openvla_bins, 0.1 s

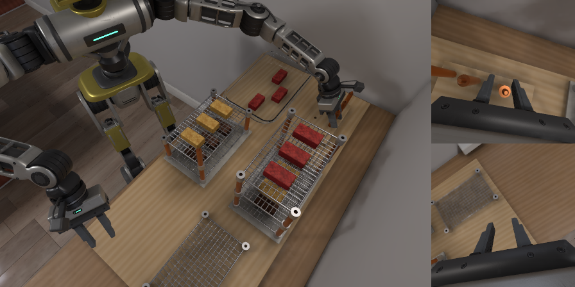R -272 221 622, 26 82 50, -87 43 -25, 36. L 431 -82 936, 42 69 58, -56 70 -43, 36. Base. Camera 828, -1 -53 -85

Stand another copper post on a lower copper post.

128 128 128 128 128 128 83 128 129 129 128 128 128 83 128 128 128
